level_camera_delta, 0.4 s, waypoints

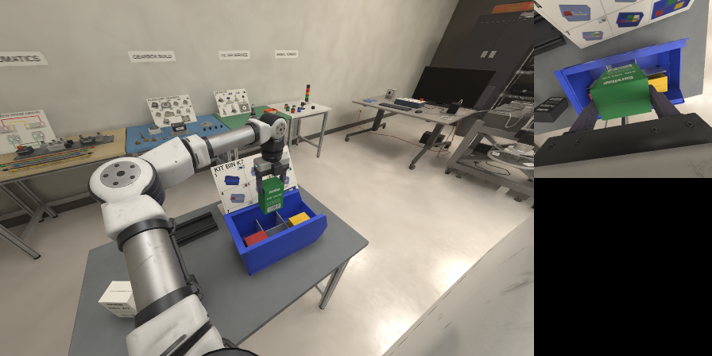R 16 403 501, 0 100 1, 89 0 47, 79. Base. Head -28 36. Camera 685, 0 59 81, 100 0 0

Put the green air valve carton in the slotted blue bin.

R502622499500500501497
